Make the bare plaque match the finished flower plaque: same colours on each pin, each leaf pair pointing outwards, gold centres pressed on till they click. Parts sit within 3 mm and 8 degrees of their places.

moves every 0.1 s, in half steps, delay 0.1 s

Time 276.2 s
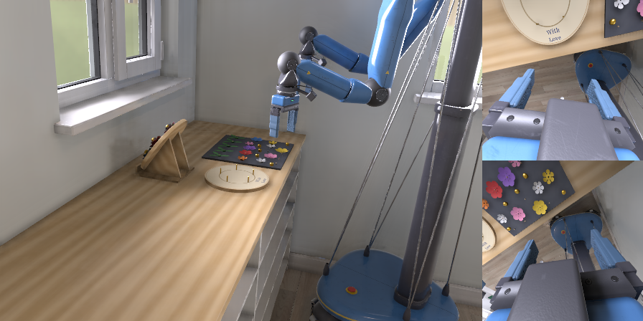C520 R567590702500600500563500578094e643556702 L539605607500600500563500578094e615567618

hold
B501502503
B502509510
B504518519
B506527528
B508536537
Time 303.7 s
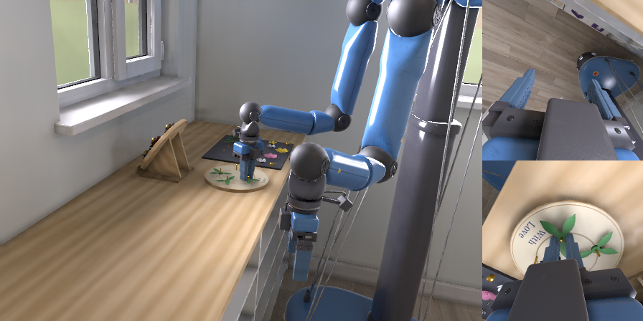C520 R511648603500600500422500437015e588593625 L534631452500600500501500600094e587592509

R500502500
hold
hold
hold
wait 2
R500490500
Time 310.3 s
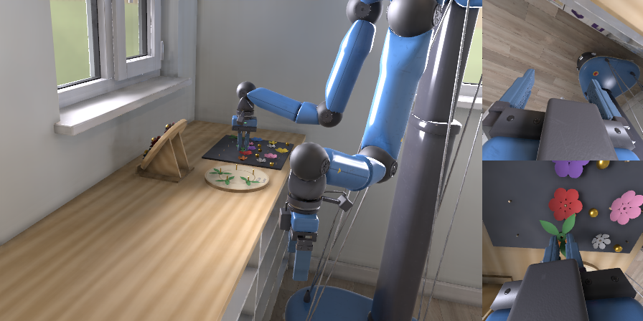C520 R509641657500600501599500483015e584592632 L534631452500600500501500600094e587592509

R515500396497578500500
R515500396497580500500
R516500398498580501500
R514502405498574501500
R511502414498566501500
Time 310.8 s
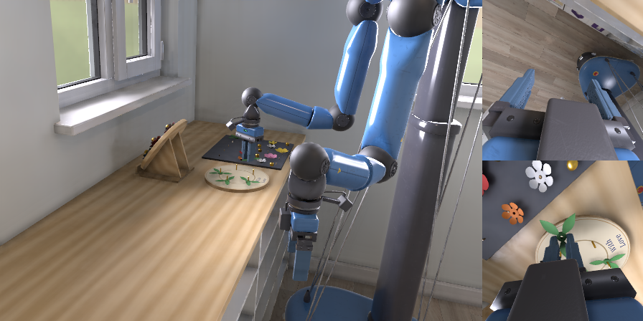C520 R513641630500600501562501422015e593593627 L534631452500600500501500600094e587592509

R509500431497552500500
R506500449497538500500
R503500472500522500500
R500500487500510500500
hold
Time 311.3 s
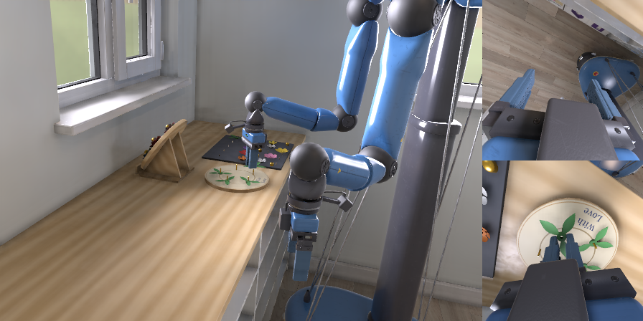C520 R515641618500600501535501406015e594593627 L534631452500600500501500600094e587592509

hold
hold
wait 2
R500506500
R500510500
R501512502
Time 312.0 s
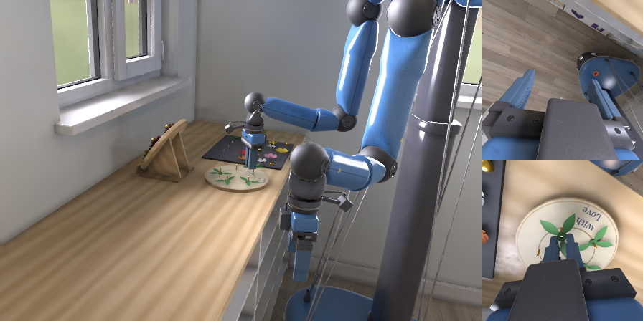C520 R515642618500600500535500406015e594593627 L534631452500600500501500600094e587592509

R501514502
R500518500
R500520500
R502520499
R500516500500500500506
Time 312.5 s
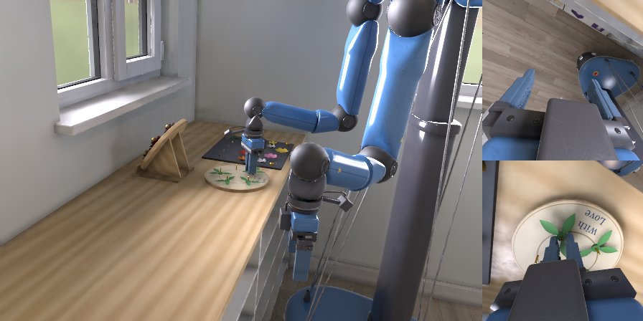C520 R515647618500600500535500406015e594593627 L534631452500600500501500600094e587592509

R500510500
hold
hold
hold
hold
R500490500
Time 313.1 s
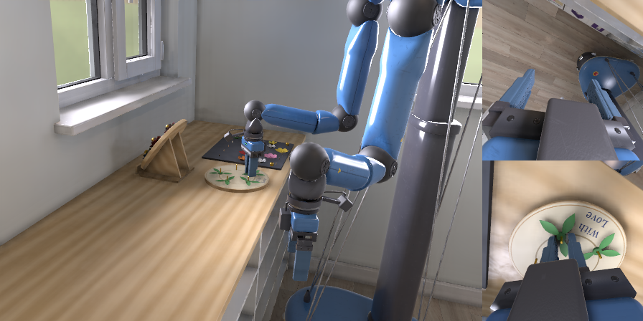C520 R515648618500600500535500406021e594593627 L534631452500600500501500600094e587592509

R500478500
R501470502
R501468504500498500503
R498478517500488500500
R496490534500476500500
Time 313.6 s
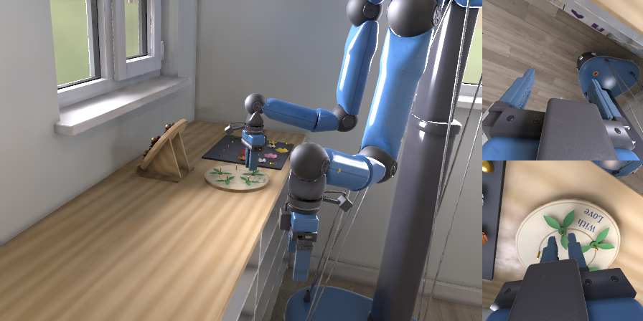C520 R515641619500600500538500408022e594593627 L534631452500600500501500600094e587592509

R496496559500462500500
R494498582500448500500
R490500603500434500500
R489500618502424499500
R490500626502418499500
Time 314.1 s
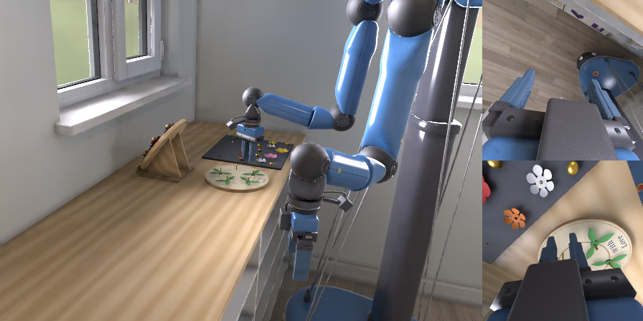C520 R513641643500600499580500440024e590593629 L534631452500600500501500600094e587592509

R490500626501418502500
R488500627501418502500
R488498627503416500500
R488498627503416500500
R488500627502418499500
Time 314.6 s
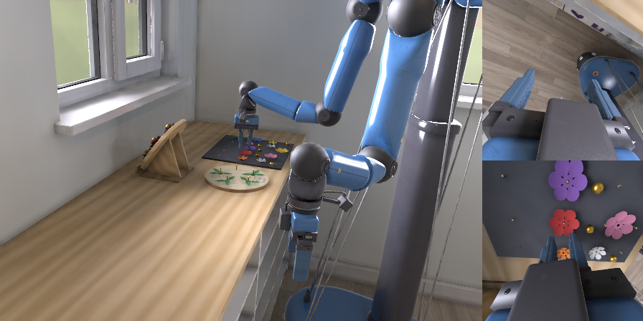C520 R510641677500600499599500514024e579591638 L534631452500600500501500600094e587592509

R490500628502418499500
R490498628503418500500
R488498627503418500500
R490498623503420500500
R490498610501428502500
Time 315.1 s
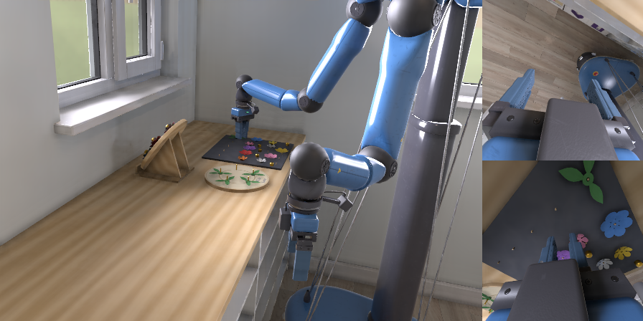C520 R507641712500600500561500579024e565582658 L534631452500600500501500600094e587592509

R491500591500438500500
R492504567502454499500
R495510545503470500500
R497514522501486502500
R499514506
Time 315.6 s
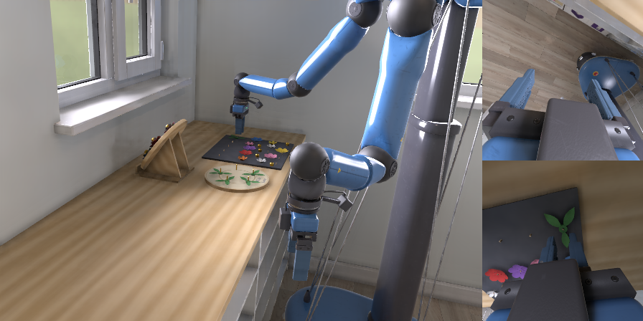C520 R505644728500600499527501596024e559573670 L533631452500600500501500600094e587592509

R498508501503498500500
R500504500
R500500500500500500500
hold
R500500500
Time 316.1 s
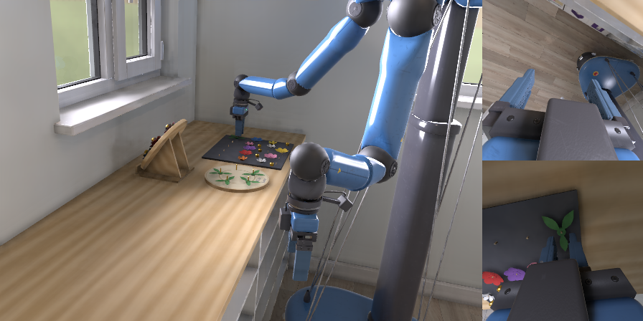C520 R505645729500600500527500596024e558572670 L534631452500600500501500600094e587592509

hold
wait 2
R500512500
R500524500
R500522500
R500512500
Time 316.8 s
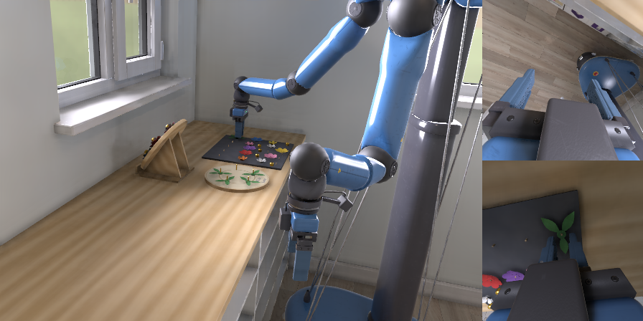C520 R505648728500600500527500596024e558572671 L534631452500600500501500600094e587592509

R500504500
hold
hold
R500500500500500500488
hold
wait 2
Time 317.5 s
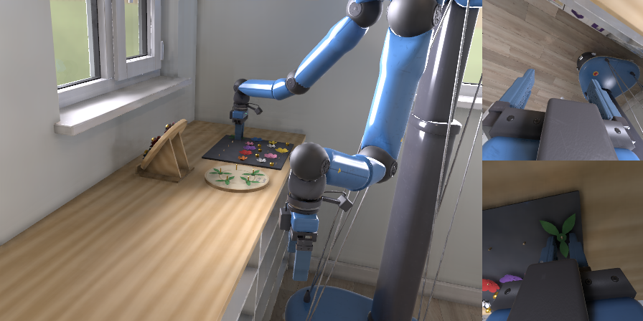C520 R505649728500600500527500596024e558571671 L534631452500600500501500600094e587592509

hold
hold
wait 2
R500490497
R501478494500502500500
R499468483500506500500
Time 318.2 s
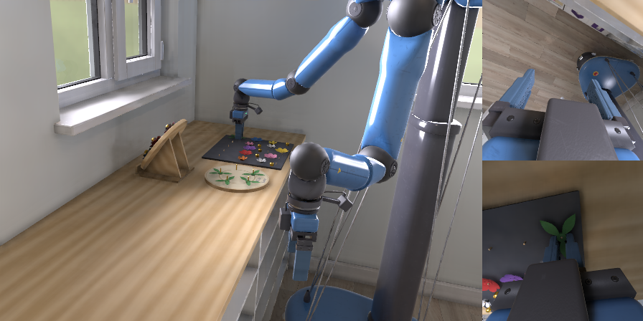C520 R505648728500600500527500596015e558572670 L534631452500600500501500600094e587592509

R498462466500512500500
R499470442500522500500
R498484417499530498500
R498494394499536498500
R496500380500542500500
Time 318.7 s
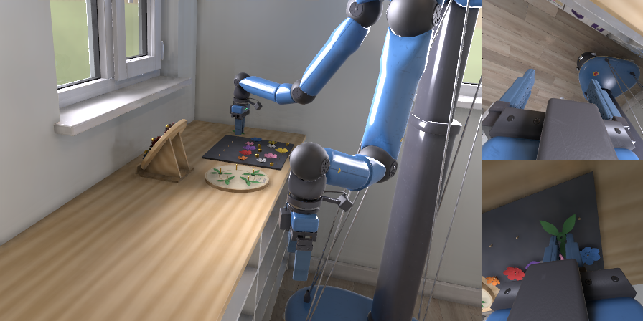C520 R505641713500600501545499589015e565582657 L534631452500600500501500600094e587592509

R497502372498544501500
R497500372498546501500
R496500373497546500500
R496502370497546500500
R496502370498546501500
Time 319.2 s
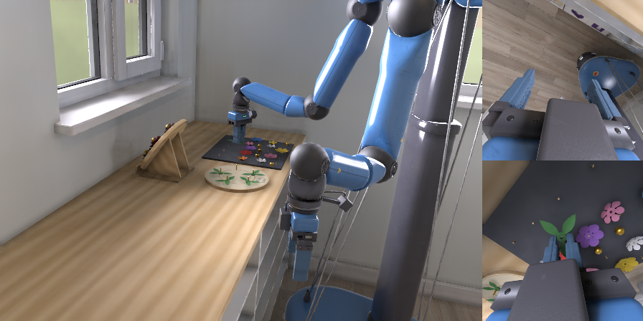C520 R504640679500600501578500563015e575590639 L534631452500600500501500600094e587592509

R497502372500546500500
R496502373499544498500
R496500373497544500500
R495500381498542501500
R496502393498538501500
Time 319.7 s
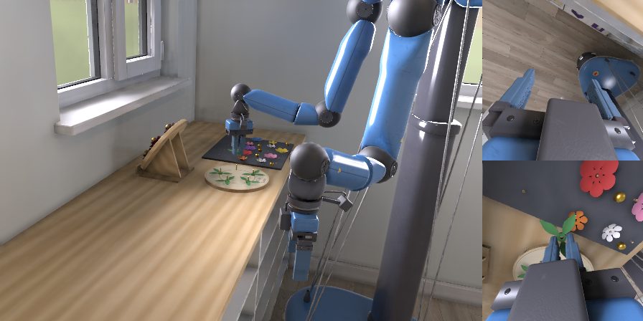C520 R503641644500600501597500526015e581592630 L534631452500600500501500600094e587592509

R498502417497530500500
R498500440497522500500
R499500463498514501500
R499500483
hold
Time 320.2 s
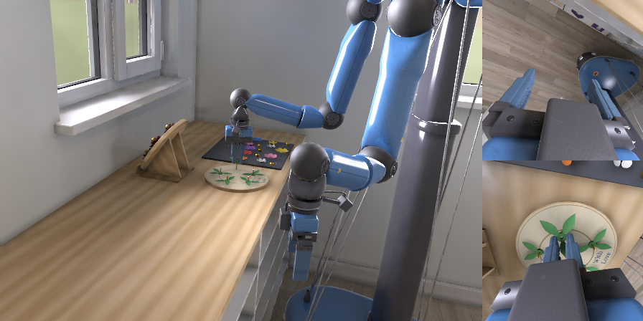C520 R503641626500600500600500504015e582592627 L534632452500600500501500600094e587592509

hold
hold
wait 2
R500506500
R500512500
R500512500
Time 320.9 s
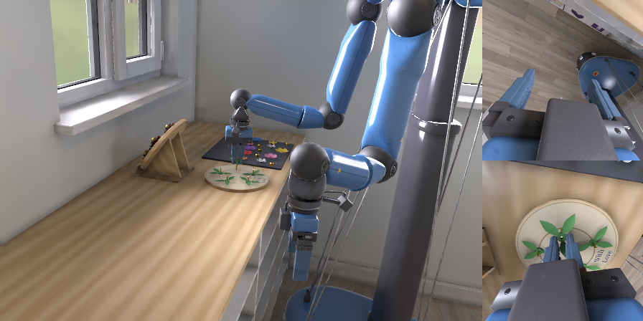C520 R502642626500600500600500504015e582592627 L534631452500600500501500600094e587592509

R500512500
R502518499
R502520499
R500520500
R500516500500500500510
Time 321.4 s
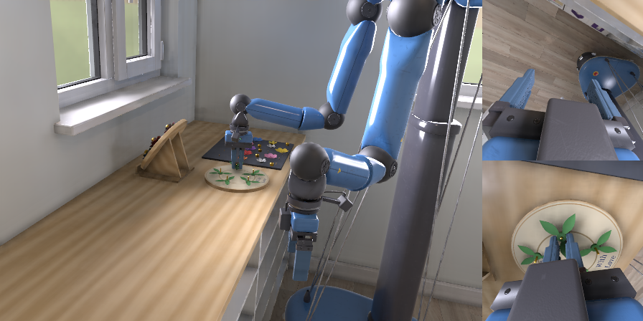C520 R502646626500600500600500504015e582592627 L534631452500600500501500600094e587592509

R500508500500500500506
R500502500
hold
hold
hold
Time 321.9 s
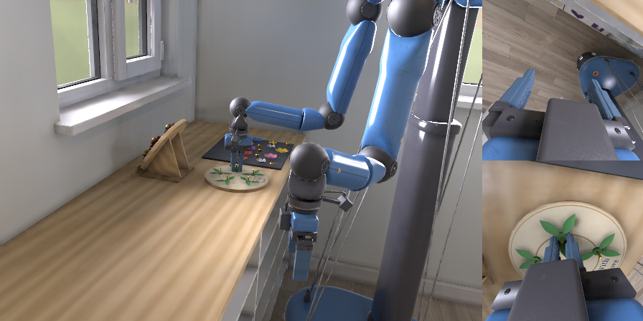C520 R502648626500600500600500504015e582592627 L534631452500600500501500600094e587592509

hold
hold
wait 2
R500490500
R500480500
R500470500
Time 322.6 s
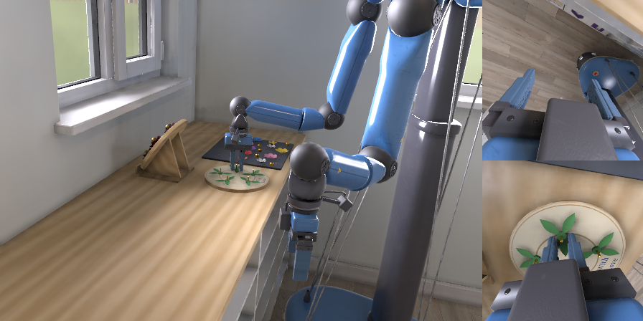C520 R502646626500600500600500504021e582592627 L534631452500600500501500600094e587592509

R501466504500500500537
R502476516
R506490531500496500500
R511498552500494500500
R515500573500492500500
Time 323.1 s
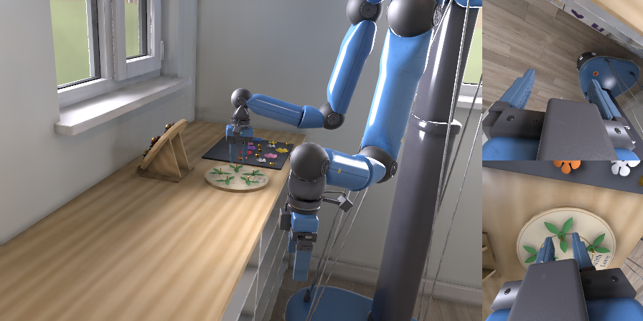C520 R504641633500600500600500507047e583592628 L534632452500600500501500600094e587592509

R519500592500488500500
R521500606502486499500
R522498611502486499500
R520498609502488499500
R519500597502488499500
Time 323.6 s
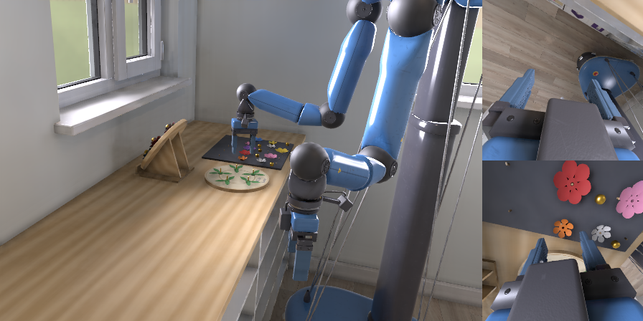C520 R509641661500600499598500519058e583592633 L534631452500600500501500600094e587592509

R516500582502490499500
R511502562501494502500
R508508539501496502500
R503512520502496499500
R501514507
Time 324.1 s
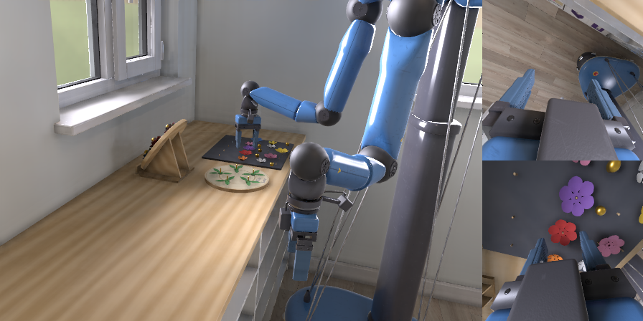C520 R512643676500600500597500525058e581592637 L534631452500600500501500600094e587592509

hold
R500502500
R500500500
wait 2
R500512500
R498524501
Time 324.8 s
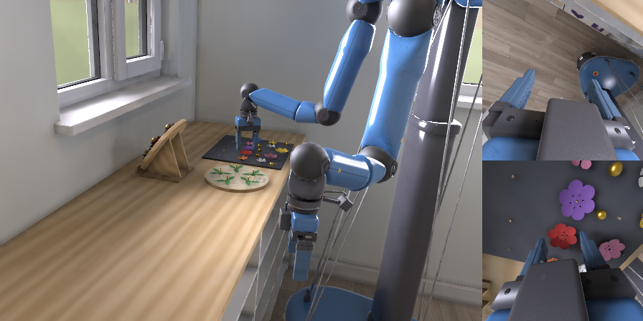C520 R512645676500600500597500525058e581592637 L534631452500600500501500600094e587592509

R500522500
R500512500
R500506500
hold
hold
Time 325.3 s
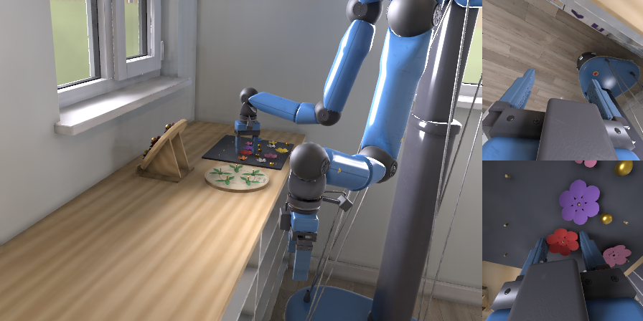C520 R512649676500600500597500525058e581592637 L534631452500600500501500600094e587592509

R500498500500500500489
hold
hold
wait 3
R500490500500500500496
R499480496
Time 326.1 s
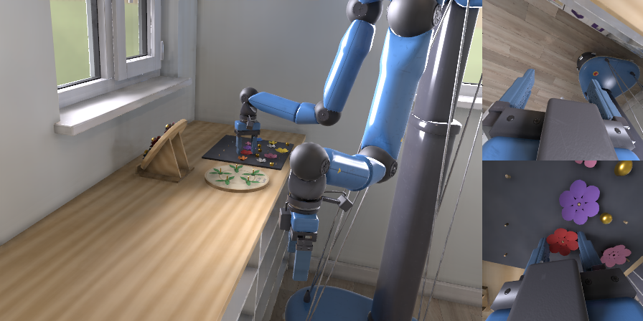C520 R512648676500600500597500525051e581592637 L534631452500600500501500600094e587592509

R496468483500502500500
R494462464500506500500
R488470440500508500500
R484484416500510500500
R479494394500514500500
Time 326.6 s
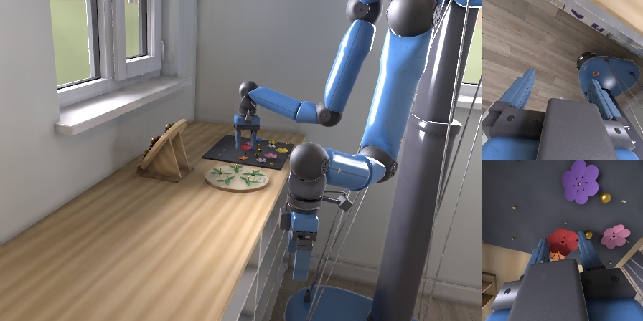C520 R510640666500600501598500521051e583592633 L534631452500600500501500600094e587592509

R475498382498516501500
R475500382497516500500
R478500392497514500500
R484500416498510501500
R488500440498508501500
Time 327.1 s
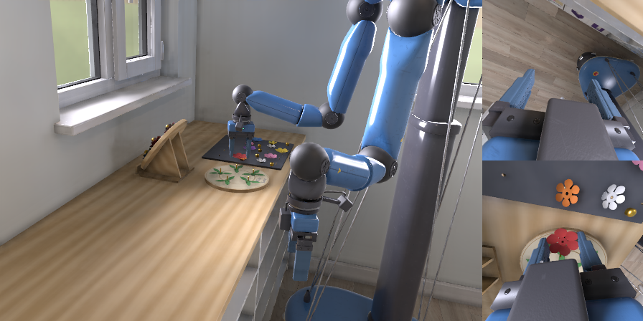C520 R504640635500600501600499507051e582592628 L534632452500600500501500600094e587592509

R493500465
R495500484
hold
hold
hold
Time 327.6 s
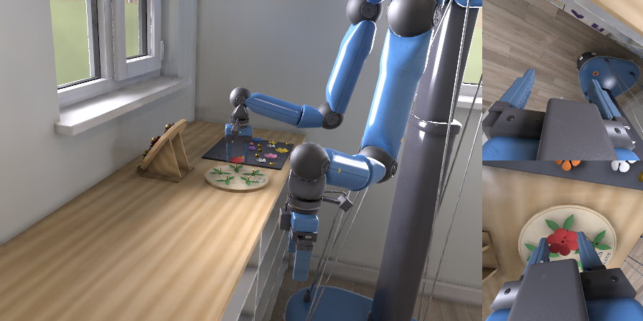C520 R502640629500600500600500504051e581592628 L534631452500600500501500600094e587592509

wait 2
R500504500
R500510500
R502514499
R502512499
R500514500
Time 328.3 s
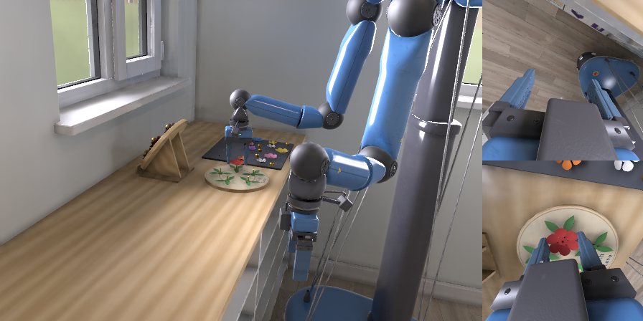C520 R502643629500600500600500504051e582592628 L534631452500600500501500600094e587592509

R501516502
R501514502
R500512500500500500510
R500506500500500500506
hold
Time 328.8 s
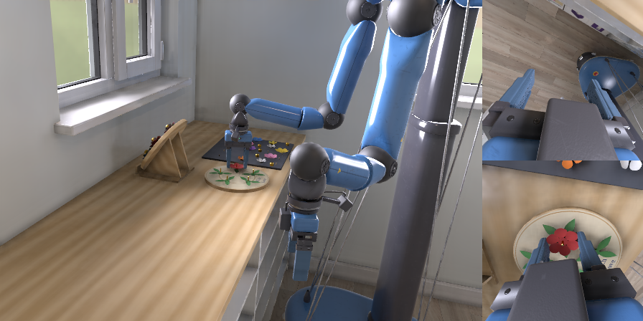C520 R502646629500600500600500504051e582592628 L534631452500600500501500600094e587592509

R500500500
hold
hold
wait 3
R500490500
R502480503500498500500
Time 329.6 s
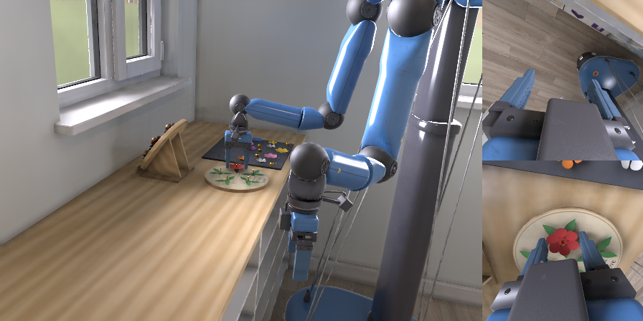C520 R502646629500600500600500504057e582592628 L534631452500600500501500600094e587592509

R512476511500492500500
R523478525500484500500
R538488544500470500500
R550496560500460500500
R565500576500450500500
